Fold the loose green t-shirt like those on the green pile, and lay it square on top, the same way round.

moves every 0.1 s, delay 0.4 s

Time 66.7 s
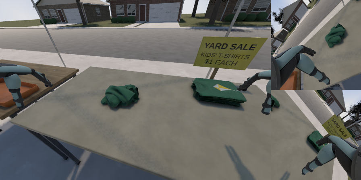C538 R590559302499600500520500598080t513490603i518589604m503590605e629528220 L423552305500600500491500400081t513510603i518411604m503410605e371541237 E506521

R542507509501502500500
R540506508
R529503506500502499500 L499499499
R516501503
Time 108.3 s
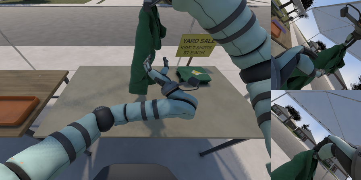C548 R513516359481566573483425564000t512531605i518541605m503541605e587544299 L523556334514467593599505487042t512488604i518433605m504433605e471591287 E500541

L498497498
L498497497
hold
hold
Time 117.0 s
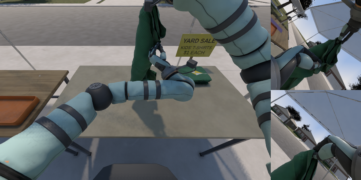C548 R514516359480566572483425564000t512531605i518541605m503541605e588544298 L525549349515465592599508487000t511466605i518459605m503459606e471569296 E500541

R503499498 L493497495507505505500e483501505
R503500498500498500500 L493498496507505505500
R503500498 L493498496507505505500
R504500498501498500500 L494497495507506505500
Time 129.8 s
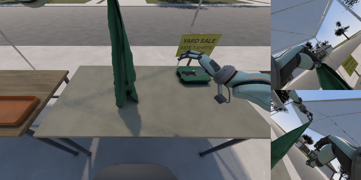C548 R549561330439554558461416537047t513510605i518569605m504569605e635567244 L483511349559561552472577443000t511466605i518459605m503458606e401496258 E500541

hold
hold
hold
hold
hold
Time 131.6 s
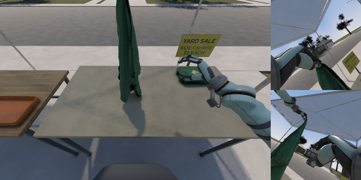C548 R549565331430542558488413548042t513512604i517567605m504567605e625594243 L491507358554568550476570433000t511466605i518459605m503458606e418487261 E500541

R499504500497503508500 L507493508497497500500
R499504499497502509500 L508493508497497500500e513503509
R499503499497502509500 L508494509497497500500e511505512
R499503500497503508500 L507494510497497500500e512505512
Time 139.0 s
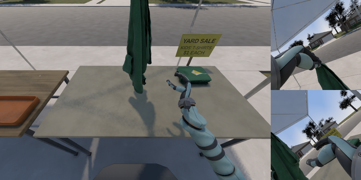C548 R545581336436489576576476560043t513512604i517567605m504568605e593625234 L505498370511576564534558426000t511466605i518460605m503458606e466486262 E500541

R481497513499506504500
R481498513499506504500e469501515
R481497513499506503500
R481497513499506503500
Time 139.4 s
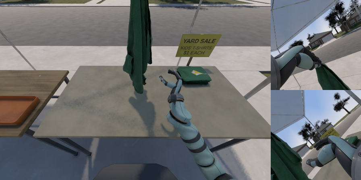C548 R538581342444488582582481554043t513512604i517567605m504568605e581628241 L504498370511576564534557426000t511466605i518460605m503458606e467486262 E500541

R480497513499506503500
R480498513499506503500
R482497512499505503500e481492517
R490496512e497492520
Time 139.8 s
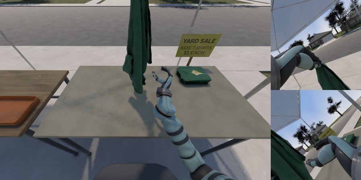C548 R529580349452486587588486546043t513512604i517567605m504568605e566629248 L505498370511576564534557426000t511466605i518460605m503458606e466486262 E500541

R498496513e503493517
R501497513500500500500e501494513
R500496512e499494512
R499496512e499494512
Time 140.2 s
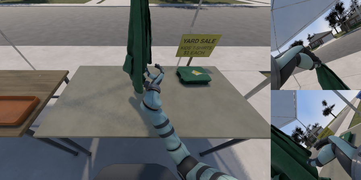C548 R522580355460485590592491539043t513512604i517567605m504568605e554627254 L505498370511576564534557426000t511466605i518460605m503458606e467486262 E500541

R499496513e499494512
R500496512e499494511
R500496511e499494510
R500498506e500496506
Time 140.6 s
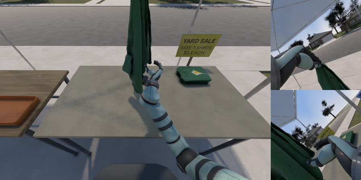C548 R522579361460485591592491539043t513512604i517567605m504568605e554624260 L505498370511576564534557426000t511466605i518460605m503458606e466485262 E500541

hold
hold
hold
hold
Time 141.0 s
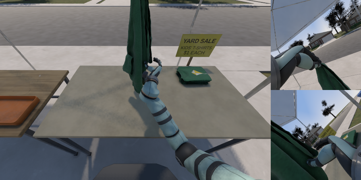C548 R522578367460485591592491539043t513512604i517567605m504568605e554621264 L505498370511576564534557426000t511466605i518460605m503458606e467485261 E500541

hold
hold
hold
hold
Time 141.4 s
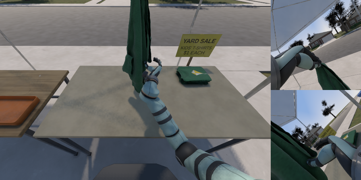C548 R522578367460485591592491539043t513512604i517567605m504568605e554621265 L505498370511576564534557426000t511466605i518460605m503458606e466485262 E500541

hold
hold
hold
hold
hold
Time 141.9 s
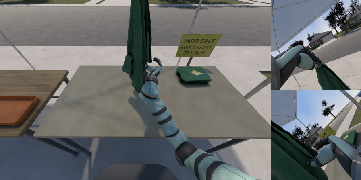C548 R522578367460485591592491539043t513512604i517567605m504568605e554621265 L505498370511576564534557426000t511466605i518460605m503458606e466485262 E500541

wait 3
R499498503
R499498507
R499499508
R498499508
hold
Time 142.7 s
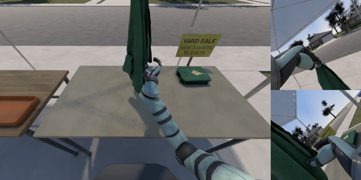C548 R522578367460485591592491539043t513512604i517567605m504568605e554621265 L505498370511576564534557426000t511466605i518460605m503458606e466485262 E500541

R500499500
hold
hold
hold
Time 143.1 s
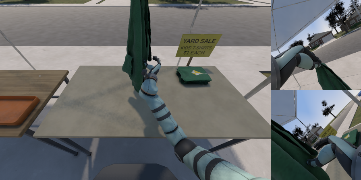C548 R521578371460485591592491539043t513512604i517567605m504568605e553619267 L505498370511576564534557426000t511466605i518460605m503458606e467485261 E500541

R499498499t500505500i500495500m500495500
hold
Rt500505500i500495500m500495500
Rt500504500i500495500m500495500
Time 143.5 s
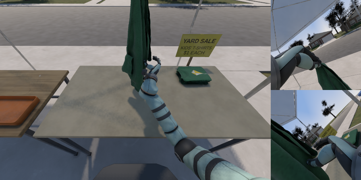C548 R521578371460485591592491539043t513512604i517567605m504568605e553619268 L505498370511576564534557426000t511466605i518460605m503458606e466485262 E500541

Rt500504500i500495500m500495500
Rt500504500i500495500m500495500
Rt500504500i500495500m500495500
Rt500504500i500495500m500495500
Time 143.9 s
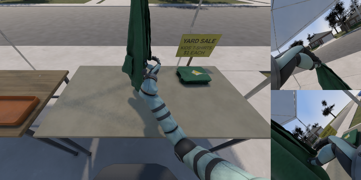C548 R521578371460485591592491539033t513516604i517562605m504562605e553619268 L505498370511576564534557426000t511466605i518460605m503458606e467485262 E500541

Rt500504500i500495500m500495500
Rt500504500i500495500m500495500
Rt500504500i500495500m500495500
Rt500504500i500495500m500495500
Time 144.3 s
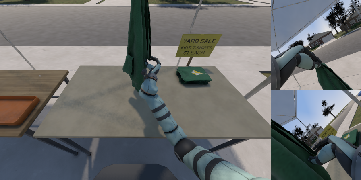C548 R521578371460485591592491539023t513520605i517556605m504556605e553619268 L505498370511576564534557426000t511466605i518460605m503458606e466485262 E500541

Rt500505500i500495500m500495500
Rt500505500i500495500m500495500
Rt500505500i500494500m500495500
Rt500505500i500494500m500495500
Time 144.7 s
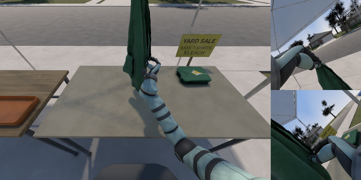C548 R521578371460485591592491539013t513525605i517550605m504550605e553619268 L505498370511576564534557426000t511466605i518460605m503458606e467485262 E500541

Rt500505500i500494499m500495500
Rt499505500i500494498m500495500
Rt499506500m500495500
Rt500508499
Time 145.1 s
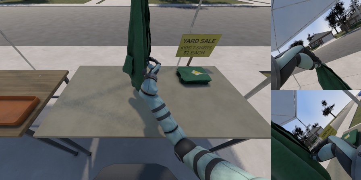C548 R521578371460485591592491539002t513530605i518545606m504545605e553619268 L505498370511576564534557426000t511466605i518460605m503458606e467485262 E500541

Rt501511497i499495498m500496498
Rt503526489i498485493m501491495
Rt505537478i496477486m501486491
Rt506540475i496475484m501486491
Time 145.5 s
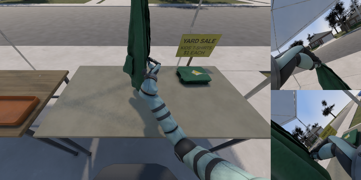C548 R521578371460485591592491539000t512531606i518540605m504541607e553619268 L505498370511576564534557426000t511466605i518460605m503458606e467485262 E500541

hold
Rt507537476i496477485
Rt507537476
hold
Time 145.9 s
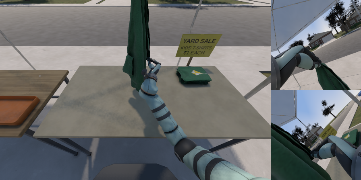C548 R521578371460485591592491539000t512535605i518538604m504538605e553619268 L505498370511576564534557426000t511466605i518460605m503458606e467485262 E500541

hold
hold
hold
hold
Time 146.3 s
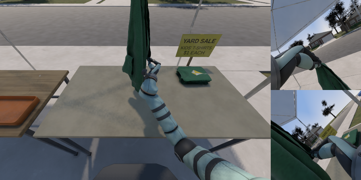C548 R521578371460485591592491539000t511536605i518538604m504538605e553619268 L505498370511576564534557426000t511466605i518460605m503458606e466485262 E500541

hold
hold
hold
hold
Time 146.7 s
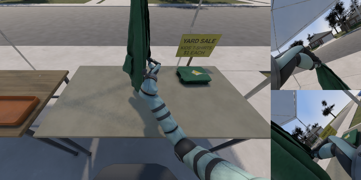C548 R521578371460485591592491539000t511536605i518538604m504538605e553619268 L505498370511576564534557426000t511466605i518460605m503458606e467485262 E500541

hold
hold
hold
hold
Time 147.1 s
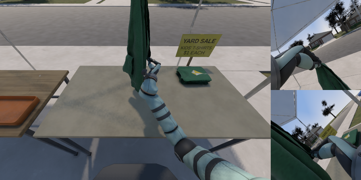C548 R521578371460485591592491539000t511536605i518538604m504538605e553619268 L505498370511576564534557426000t511466605i518460605m503458606e467485262 E500541

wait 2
R507494498500499497500 L495500496500501499500
R514490497501498493500 L492502493500502497500e487494497
R516488497501498492500 L491502492499503496500e483494497
R516488497501498492500 L491502492499503496500e483495498
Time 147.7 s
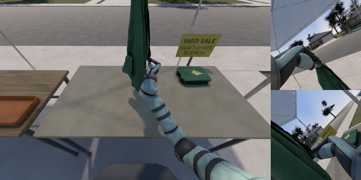C548 R521578371460485591592491539000t511536605i518538604m504538605e553619268 L505498370511576564534557426000t511466605i518460605m503458606e467485262 E500541

R515489498501498492500 L491502492499503496500e483495498
R515489498500498492500 L491502493499503496500e483495498
R515488498500498492500 L491502493499503496500e483496499
R515488498501498492500 L492502492499503496500e482497499
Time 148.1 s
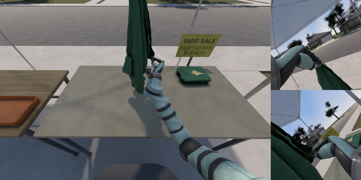C548 R526575371457488590590483541000t511536605i518538604m504538605e559619268 L502499368515576563534556424000t511466605i518460605m503458606e462483260 E500541

R515487499501498492500 L492503492499504496500e482498499
R515487499501498492500 L492503492499504496500e482499500
R514487499501498492500 L492502492499503496500e482500500
R513487500500498492500 L492502492499503496500e483500500
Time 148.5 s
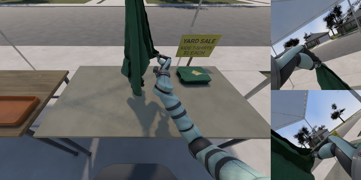C548 R533571370453493588586472543000t511536604i518537604m504538605e569618269 L499501365523576561534553422000t511466605i518460605m503458606e454481258 E500541

R513486500500498492500 L493502492499503496500e482500501
R512486501501498492500 L493502492499503496500e482501501
R511486501501497492500 L493503492499503496500e482502501
R511486502500497492500 L494503492499504496500e482502502
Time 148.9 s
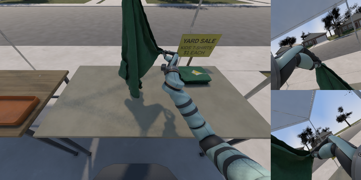C548 R539566370450498587580461545000t511536604i518537604m504538605e580615271 L496503362531575559533550420000t511466605i518460605m503458606e446479256 E500541

R510485503500498492500 L494503491499504496500e482503502
R509485503501498492500 L494503491499503496500e483504502
R509485503501498492500 L495503491499503496500e483505503
R508484504500498492500 L496503491499503496500e483504503
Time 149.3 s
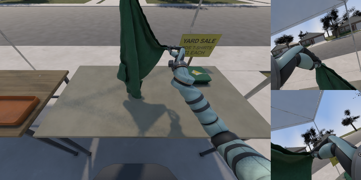C548 R545561371447504585573452548000t511536604i518537604m504538605e591609273 L493504359538573556532547418000t511466605i518460605m503458606e439479256 E500541

R508484505500498492500 L496503491499503496500e483505503
R507484506501498492500 L496503490499504496500e484506503
R506484506501498492500 L497503491499504496500e484507503
R505483506500498492500 L497503491499503496500e485507504
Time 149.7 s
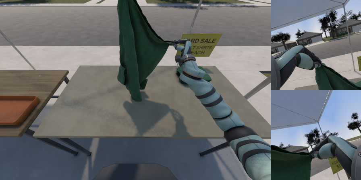C548 R549555373445509583565443550000t511537604i518537604m503538605e600600275 L492506356545572553530544415000t511466605i518460605m503458606e430480255 E500541

R504483506500498492500 L497504491499503496500e485507504
R504483507501498492500 L498503490500504496500e485507504
R503483507501497492500 L499502491499503496500e486508504
R502483507500498492500 L499502491499503496500e487508504
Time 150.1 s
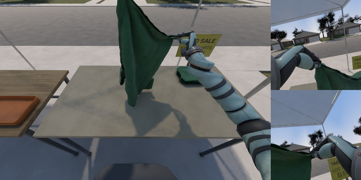C548 R553549376444516581556435551000t511537604i518537604m503538605e606590277 L491508352552569550528541413000t511466605i518460605m503458606e423483256 E500541

R502484507500498492500 L500503491499504496500e487509504
R501484507500498492500 L500503491499504496500e488509505
R501484507500498492500 L500503491499503496500e489509505
R501484507501498492500 L500502491499503496500e490508505
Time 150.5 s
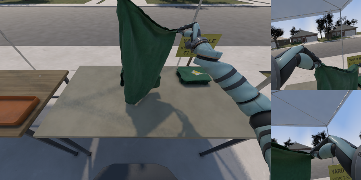C548 R555543380444522580546428552000t511537604i518537604m503538605e611579280 L490510349558567547526539412000t511466605i518460605m503458606e416486257 E500541

R500485507501498492500 L501502491500504496500e490508505
R499486507500498492500 L502502492500504496500e491509506
R498487506500497492500 L503501492499503496500e492509506
R498486506501497492500 L503501493499503496500e493509506
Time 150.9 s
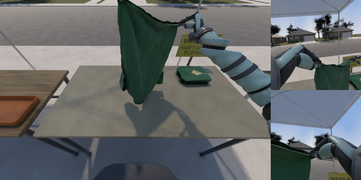C548 R555536384444529578535423554000t511537604i518537604m503538605e613568281 L491512345564564543524536410000t511466605i518460605m503458606e411489258 E500541

R497487506501498492500 L503501493499503496500
R497487505500498491500 L503501493499504496500
R497488505500498491500 L504501492499504496500
R497488505501498492500 L504501492500503496500
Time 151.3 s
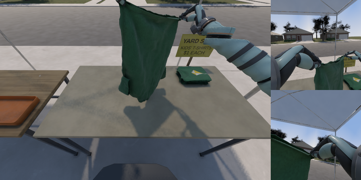C548 R555531387445535576524419554000t511537604i518537604m503538605e613557283 L492513342570560539522534408000t511466605i518460605m503458606e406493260 E500541

R496489504501498492500 L505501493500503496500
R495490504500498492500 L505500494499504496500
R495490504500498492500 L505500494499504496500
R495490504500498492500 L505500494499503496500
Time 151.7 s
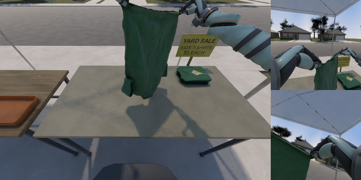C548 R554527391447541575511416554000t511537604i518537604m503538605e611547284 L494514339575556534519531407000t511466605i518460605m503458606e404495261 E500541

R495491504500498492500 L506500494499503496500
R495490503501498492500 L506500494500503496500
R494491503501498492500 L506500494500503496500
R494492504500498492500 L506500495499504496500
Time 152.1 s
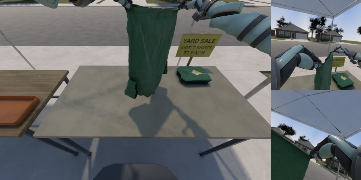C548 R553523393450546573499415553000t511537604i518537604m503538605e608537285 L497515337580552530516530406000t511466605i518460605m503458606e403497262 E500541

R494492504500498492500 L507499495499504495500
R494491503501499492500t507535477 L507499494499503495500
R494491503501498492500 L507500494499503496500
R495492502500498492500 L506500495500503497500
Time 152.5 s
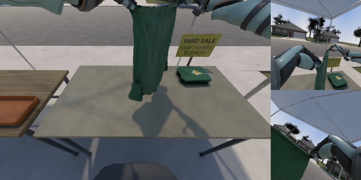C548 R551520396454551572487416552000t511537604i518538604m503538605e603527286 L500515335584547526513528405000t511466605i518460605m503458606e402499264 E500541

R497494500 L503499496500502498500i496524485
L501498498
hold
hold
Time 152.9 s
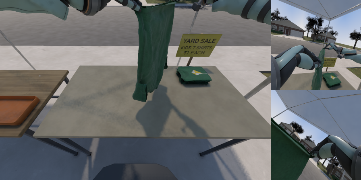C548 R549517398458556571476417551000t511538604i518538604m503538605e596519286 L503516333588542520510525404000t511465605i518460605m503458606e402502267 E500541

hold
Ri495475484 L499499499
R498499499
hold
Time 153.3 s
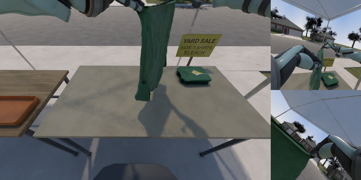C548 R548516398460558571472419551000t512538604i518539604m504537605e594516286 L505516332590541519509525404000t511465605i518460605m503458606e402502268 E500541

hold
R499498498
hold
hold
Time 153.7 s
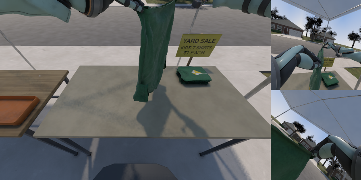C548 R548516398460558571472419551000t512539604i519540605m504537605e594516287 L504516332590541519509525404000t511465605i518460605m503458606e402502268 E500541

hold
hold
hold
R500498497500503500500
R499498496500506500500
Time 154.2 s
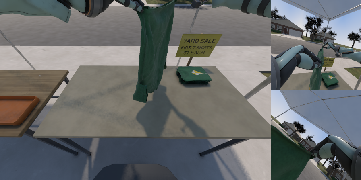C548 R547516398460558571472419551000t512539604i519540605m504537605e594516287 L504516332590541519509525404000t511465605i518460605m503458606e402502268 E500541

R499498495501508500500
R499498495501508499500
R499498496500507500500
R499498496500507500500
R499498496500507500500
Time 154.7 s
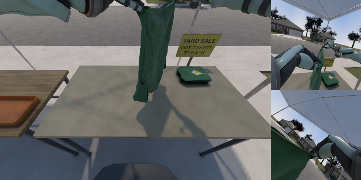C548 R548516398464558573475419552000t512539604i519540605m504537605e594516286 L504516332589541519509525404000t511465605i518460605m503458606e402502268 E500541

R498498496500507500500
R498499495500508500500
R499499495500508500500
R499498496500507500500
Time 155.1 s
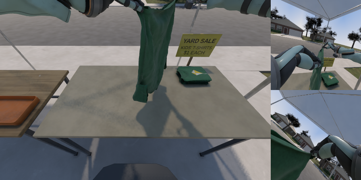C548 R548516397473558577481418555000t512539604i519540605m504537605e596515284 L504516332590541519509525404000t511465605i518460605m503458606e402502268 E500541

R498498496500507500500
R499498496500508500500
R499498496500507499500
R499498497500504499500
